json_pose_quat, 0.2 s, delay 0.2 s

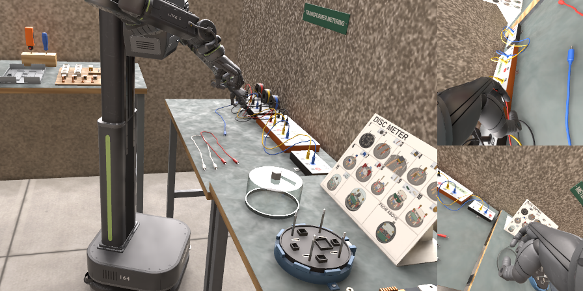R 396 -342 352, 0 0 -100, 98 17 0, 12, tips 14 22 91, 14 57 92, 5 37 62, -8 34 55, -18 33 50. L 382 302 85, 15 15 -98, -88 47 -6, 12, tips 14 -22 90, 14 -57 91, 5 -37 62, -8 -33 55, -18 -33 50. Base. Camera 539 -1632 731, -11 91 -40, 98 16 8
{"right": {"position": [0.396, -0.342, 0.352], "rotation": [0.002, 0.643, 0.766, 0.002], "gripper": 0.012, "thumb": [0.014, 0.022, 0.091], "index": [0.014, 0.057, 0.092], "middle": [0.005, 0.037, 0.062], "ring": [-0.008, 0.034, 0.055], "little": [-0.018, 0.033, 0.050]}, "left": {"position": [0.382, 0.302, 0.085], "rotation": [0.103, -0.515, 0.850, 0.025], "gripper": 0.012, "thumb": [0.014, -0.022, 0.090], "index": [0.014, -0.057, 0.091], "middle": [0.005, -0.037, 0.062], "ring": [-0.008, -0.033, 0.055], "little": [-0.018, -0.033, 0.050]}, "base": [0.000, 0.000, 0.000]}

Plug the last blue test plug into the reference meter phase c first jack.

{"right": {"thumb": [0.014, 0.021, 0.091], "index": [0.015, 0.057, 0.092], "ring": [-0.008, 0.033, 0.055]}, "left": {"position": [0.366, 0.251, 0.074], "rotation": [-0.019, -0.607, 0.794, -0.041], "thumb": [0.014, -0.022, 0.091], "index": [0.014, -0.056, 0.091], "middle": [0.005, -0.037, 0.063], "ring": [-0.008, -0.034, 0.054], "little": [-0.018, -0.033, 0.049]}}
